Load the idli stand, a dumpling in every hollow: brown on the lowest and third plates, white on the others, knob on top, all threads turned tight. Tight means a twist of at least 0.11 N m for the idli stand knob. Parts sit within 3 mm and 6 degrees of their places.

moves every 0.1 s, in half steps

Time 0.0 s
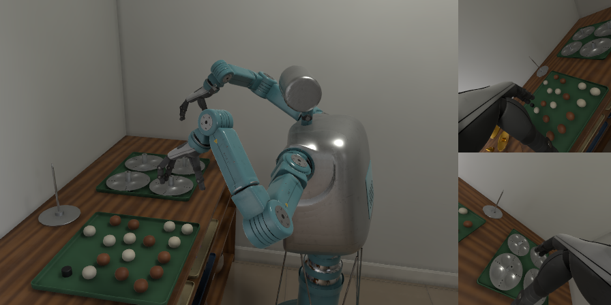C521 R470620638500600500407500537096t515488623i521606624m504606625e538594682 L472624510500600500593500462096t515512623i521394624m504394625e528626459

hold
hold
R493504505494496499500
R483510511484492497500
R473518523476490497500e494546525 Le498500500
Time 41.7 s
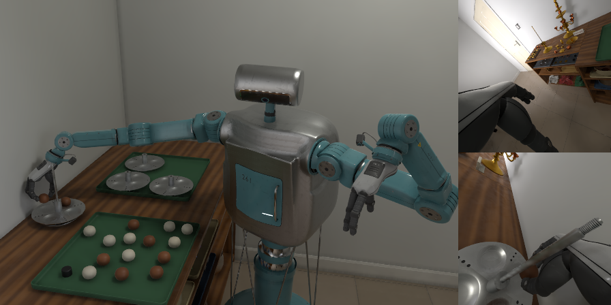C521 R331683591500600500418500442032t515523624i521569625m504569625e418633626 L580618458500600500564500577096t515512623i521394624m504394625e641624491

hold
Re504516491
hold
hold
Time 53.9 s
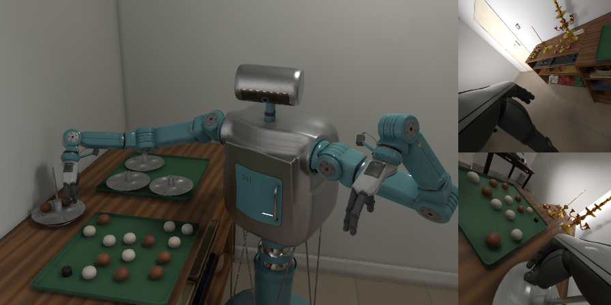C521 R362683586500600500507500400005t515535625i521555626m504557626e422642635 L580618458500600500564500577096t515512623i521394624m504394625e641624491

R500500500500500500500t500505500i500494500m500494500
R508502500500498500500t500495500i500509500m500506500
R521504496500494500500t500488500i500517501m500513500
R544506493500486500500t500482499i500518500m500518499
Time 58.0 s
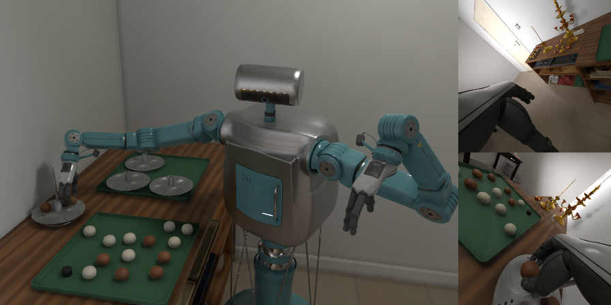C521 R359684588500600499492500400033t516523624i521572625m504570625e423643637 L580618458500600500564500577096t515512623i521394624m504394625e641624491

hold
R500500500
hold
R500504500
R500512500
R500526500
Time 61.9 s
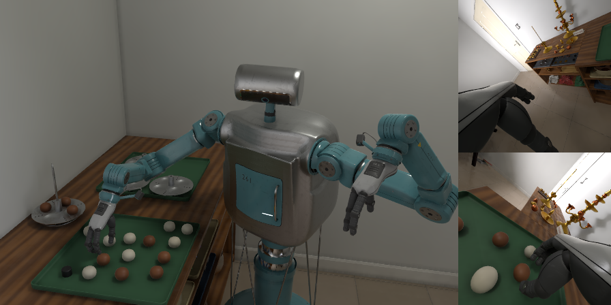C521 R408688522500600500458500409045t515517624i521577625m504577625e429661612 L580618458500600500564500577096t515512623i521394624m504394625e641624491

R495550487t500503500i500498500m500497500
R497546493t500505500i500496500m500495500
R498532498
R500516500t500504500i500496500m500495500
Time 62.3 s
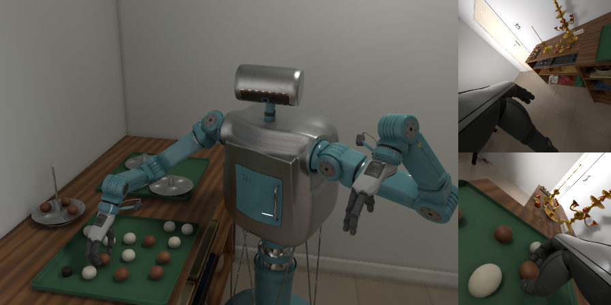C521 R407697520500600500458500409038t515521624i521574625m504573625e431664612 L580618458500600500564500577096t515512623i521394624m504394625e641624491

Rt500500501i500496500m500495500
Rt500498500i500501500m500498500
Rt500503500i500499500m500500499
Rt500506499
R500498500t500505500i500498500m500499500
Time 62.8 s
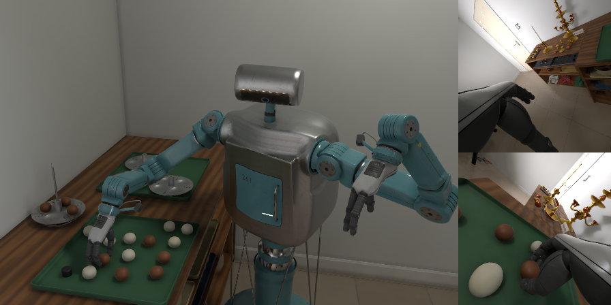C521 R407698520500600500458500409036t515521624i521572625m504571625e431664612 L580618458500600500564500577096t515512623i521394624m504394625e641624491

R500486500
R498468502i499497500m500497500
R485444511500506500500m500496499
R472430525500514500500t500504499i500496499
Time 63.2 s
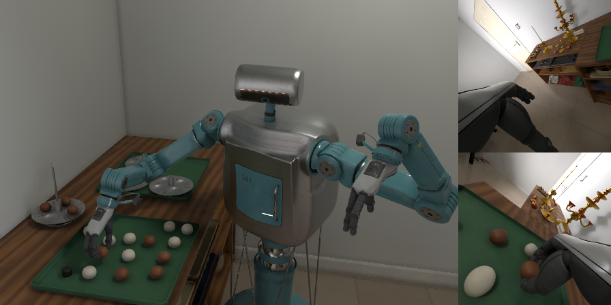C521 R405690522500600500455500410034t515521625i521572625m504570625e430662612 L580618458500600500564500577096t515512623i521394624m504394625e641624491

R450442542500524500500
R432464559500532500500
R421484569502536500500
R419494570502538500500
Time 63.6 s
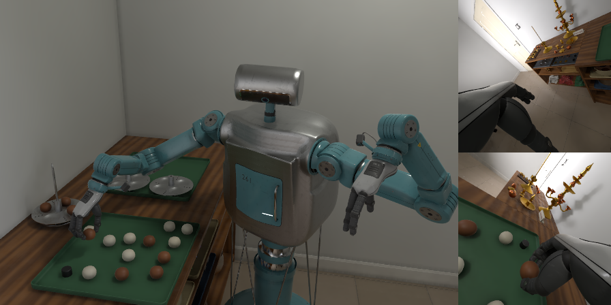C521 R391683534500600500436500423033t515522624i521570625m504569625e427657618 L580618458500600500564500577096t515512623i521394624m504394625e641624491

R419500570500538500500t500505499
R419502570500538500500
R419504570500538500500
R419502570500538500500
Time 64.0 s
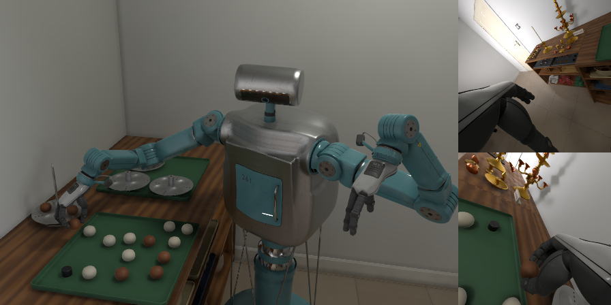C521 R376683547501600500420500441033t515522624i521570625m504569625e426655625 L580618458500600500564500577096t515512623i521394624m504394625e641624491

R419502570502538500500
R419502570502538502500
R420502568500538502500t500505499e492482510
R421502569500538502500
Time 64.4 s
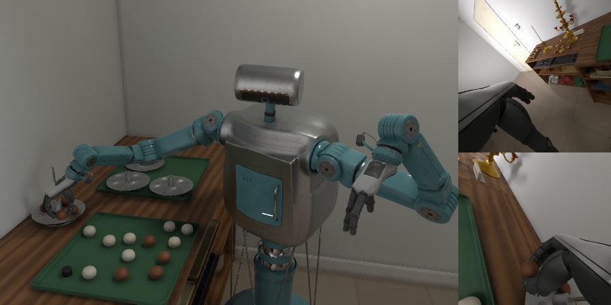C521 R359684562500600500406500465032t515523624i521570625m504569625e425652627 L580618458500600500564500577096t515512623i521394624m504394625e641624491

R424500567500536500500
R429502560502532500500
R447500546502524500500
R467502528502516502500
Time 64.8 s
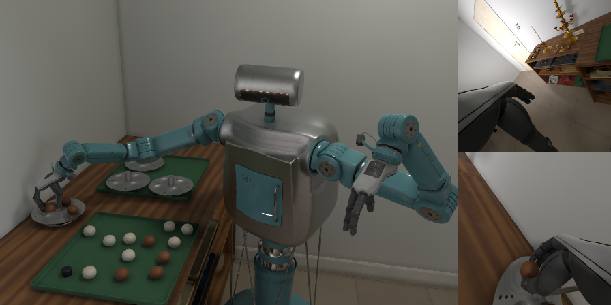C521 R344684575501600500401501489032t515523624i521570625m504569625e423649625 L580618458500600500564500577096t515512623i521394624m504394625e641624491

R485500513500508502500
hold
hold
hold
R500510500
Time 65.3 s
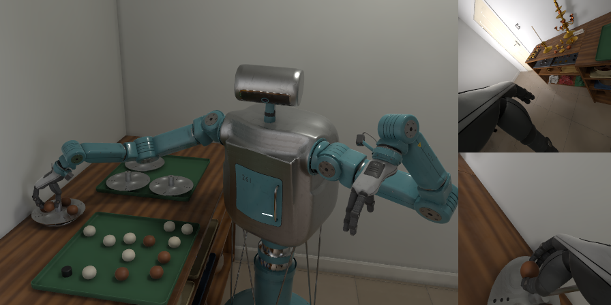C521 R343684576500600500400500491032t515523624i521570625m504569625e423648625 L580618458500600500564500577096t515512623i521394624m504394625e641624491

R500520500
R500534500
R500542498
R500540500
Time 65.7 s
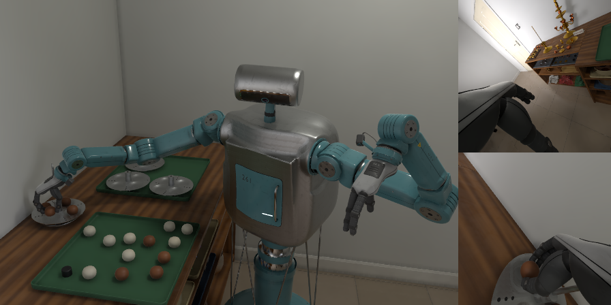C521 R343690576500600500400500491031t515523624i521570625m504569625e424651625 L580618458500600500564500577096t515512623i521394624m504394625e641624491

R500528500t500503500
R500512500t500501500i500499500m500499500
Rt500499500i500501500m500501500
Rt500499500i500502500m500502500
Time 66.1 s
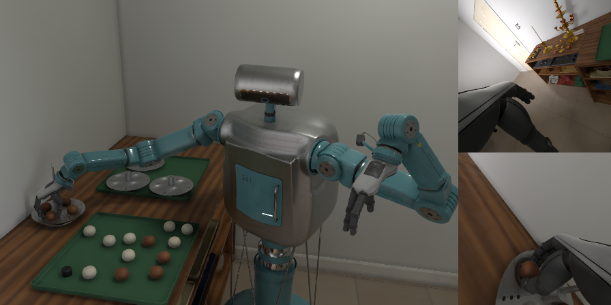C521 R343694576500600500400500491033t515522624i521571625m504569625e424652624 L580618458500600500564500577096t515512623i521394624m504394625e641624491

Rt500498500i500503500m500503500
R500488500t500498500i500503500m500503500
R500470500t500496500i500504500m500504500
R502440500m500505500
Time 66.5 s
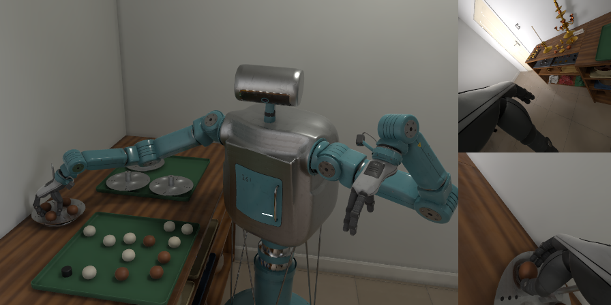C521 R343692576500600500400500491037t515520624i522574625m504573625e424651624 L580618458500600500564500577096t515512623i521394624m504394625e641624491

R502416500498500500500t500497500
R504400501494498499500t500498500
R506396499492498498500t500504500i500498500m501497500
R508394500490498500500i500496500m501495500
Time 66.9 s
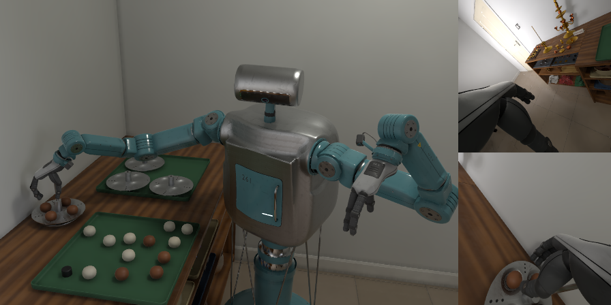C521 R344672576500600496401500490043t515518624i522576625m504576625e421645625 L580618458500600500564500577096t515512623i521394624m504394625e641624491

R508392500490498500500t500501500i500499500m500499500
R508392500488498497500t500504500i499498500m500499500e487454495
R508394500488496497500t500501500m500499500
R508400502490496498500t500502500i500499500m500499500
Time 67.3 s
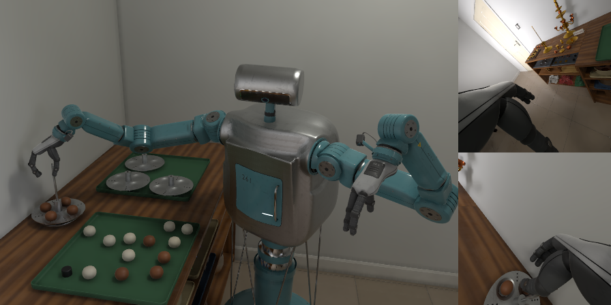C521 R346649576501599488401500488036t515522624i521573625m504573625e419636625 L580618458500600500564500577096t515512623i521394624m504394625e641624491

R508408500490498498500t500504499i500497500m500498500
R506430499492498498500t500501500i500501500m500500501
R502456498t500504499i500498500m500499500
R500480500t500498500i500500501
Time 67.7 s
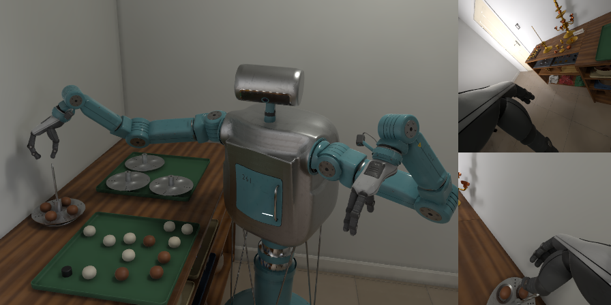C521 R347634575502599483401500486033t515524624i521572625m504573626e417629622 L581618458500600500564500577096t515512623i521394624m504394625e641624491

hold
Rt500497501
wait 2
R500502498 L500498500
Re503496507 L502490500e498494498
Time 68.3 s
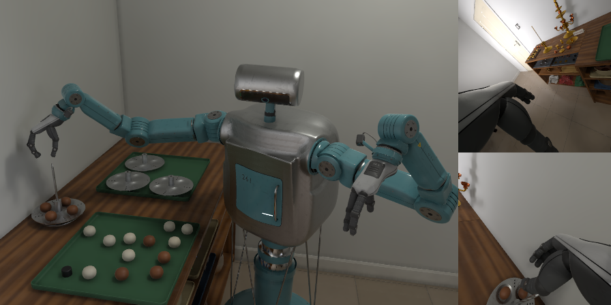C521 R347633575502599483401500486035t515522625i521572626m504572625e417629621 L580618458500600500564500577096t515512623i521394624m504394625e641624491

R500502500e506490510 L502480502e497486497
R500502502e510484510 L502470502e498476500
Re510482510 L500466502e502468502
Re510480510 L500466500e503464505
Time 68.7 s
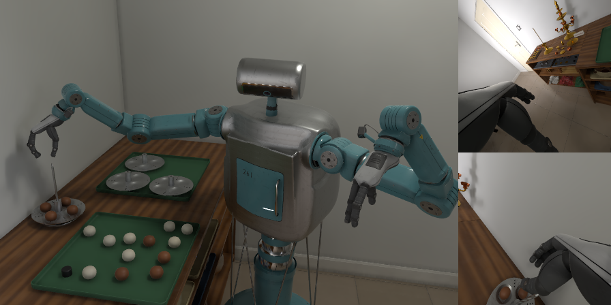C521 R347633575502599483401500487035t515522625i521572626m504572625e419626623 L581613459500600500564500577096t515512623i521394624m504394625e641619491

Re510480510 L498466498e503464505
R500498500e510480508 L498466498e502464502
Re509482506 L500472500e502470502
R500498500e507486506 L500478500e500480502
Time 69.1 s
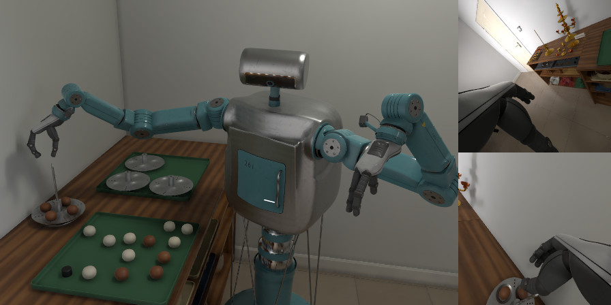C521 R347633575502599483401500486035t515522625i521572626m504572625e421621625 L581606458500600500564500577096t515512623i521394624m504394625e641611491

Re505492503 L498488498e498490500
L498496498e497498497
hold
hold
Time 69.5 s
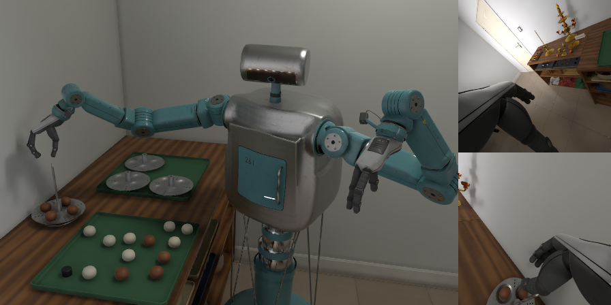C521 R347634575503599483401500486035t515522625i521572626m504572625e421620625 L580604458500600500564500577096t515512623i521394624m504394625e641610491

R500498500
hold
hold
B496498493
B487495481
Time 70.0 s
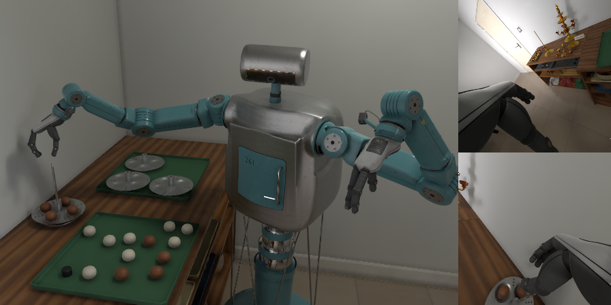C521 R347634579502599484401500488035t515522625i521572626m504572625e422620627 L579604458500600500565500576096t515512623i521394624m504394625e640610491

B476492466
B467489453
B460487442
B455485435
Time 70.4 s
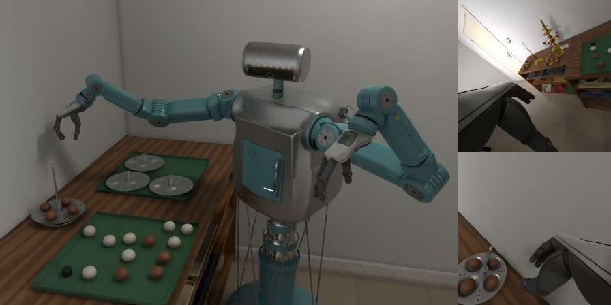C521 R353633625500599483400500503035t515522625i521572626m504572625e432620657 L564604471500600500576500565096t515512623i521394624m504394625e631610493

B451484430
B450484428
B451485429
B454486433
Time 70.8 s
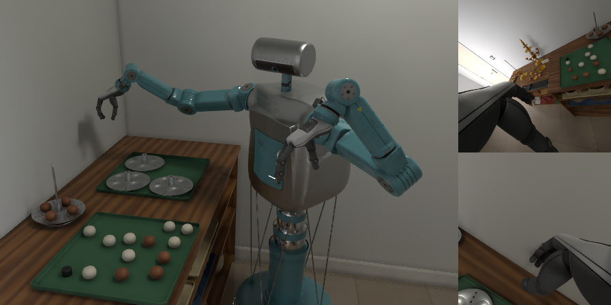C521 R373633689496599483403500525035t515522625i521572626m504572625e457620702 L546604493500600500588500547096t515512623i521394624m504394625e616610500

R501500496500500500500 B459487441
B467489452
R498500498 B476492464
B485495478
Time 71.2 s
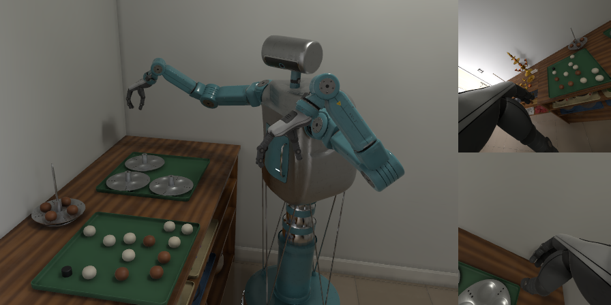C521 R393633726493598484407500538035t515522625i521572626m504572625e481620731 L538604508500600500594500535096t515512623i521394624m504394625e607610506

B494498491
hold
hold
hold
